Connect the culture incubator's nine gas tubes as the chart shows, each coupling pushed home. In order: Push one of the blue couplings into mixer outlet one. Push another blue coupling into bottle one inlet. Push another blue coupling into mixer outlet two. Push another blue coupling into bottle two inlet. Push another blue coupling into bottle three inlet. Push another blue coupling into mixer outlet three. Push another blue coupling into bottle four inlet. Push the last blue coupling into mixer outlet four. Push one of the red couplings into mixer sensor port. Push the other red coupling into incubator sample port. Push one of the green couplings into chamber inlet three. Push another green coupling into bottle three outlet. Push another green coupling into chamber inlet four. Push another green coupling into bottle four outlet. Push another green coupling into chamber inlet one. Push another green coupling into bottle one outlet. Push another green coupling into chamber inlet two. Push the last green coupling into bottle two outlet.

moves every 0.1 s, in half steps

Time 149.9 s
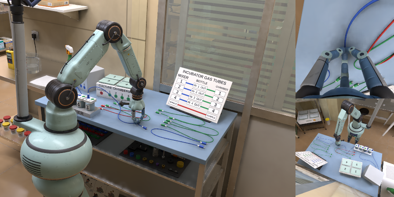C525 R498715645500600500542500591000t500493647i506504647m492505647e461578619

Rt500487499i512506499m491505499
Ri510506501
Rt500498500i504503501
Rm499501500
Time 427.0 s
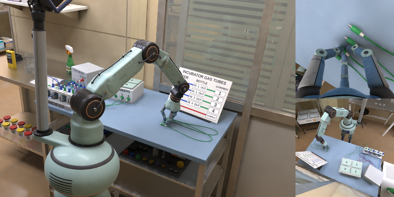C525 R544713650477597512585526454011t500488644i512506646m487507647e506596603

Rt500493501i506504500m495503500
Rt500490502i507504500m494504500
Rt500493501
Ri503502500m498502500
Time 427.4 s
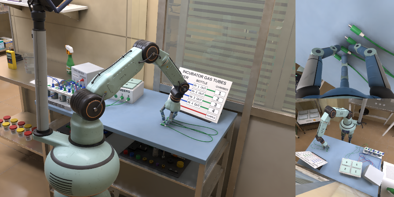C525 R544713650477597512585526454026t500479646i518510646m481510647e506596603

hold
hold
Rt500500501
hold
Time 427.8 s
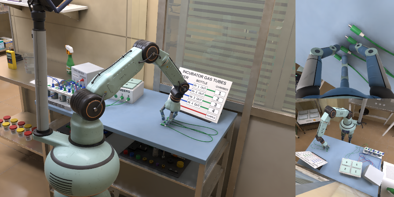C525 R544713650477597512585526454028t500478646i519511646m481511647e506596603

R500496500
R500492500i500500501
R503484497
R517472491
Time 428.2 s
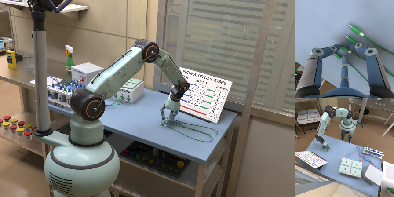C525 R544712650477597512585526454028t500478647i519511647m481511647e506595602

R525468489t500502500i499500500m501500500
R517482491t500508497i491495496m509495496
R504498499t500502499i498499499m502499499
R500504500t500508496i489494495m510494495
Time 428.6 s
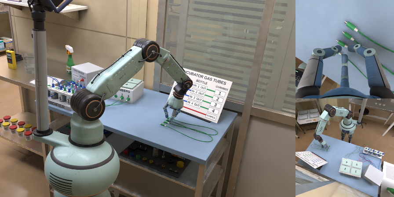C525 R548707648477597512585526454017t500483645i515508645m486508645e506594600

R500504500t500499501i501501501m498501501
Rt500507497i491495496m508495496
Rt500512494i485491491m515492491
Rt500498501i502501501m498501502
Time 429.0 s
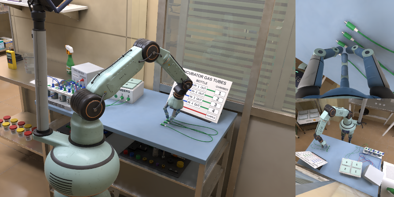C525 R548708648477597512585526454002t500489643i507504642m492504641e506594601

Rt500493504i508505505m492505505
hold
Rt500496502m495503503
R500498500t500492501i508505501m492505501
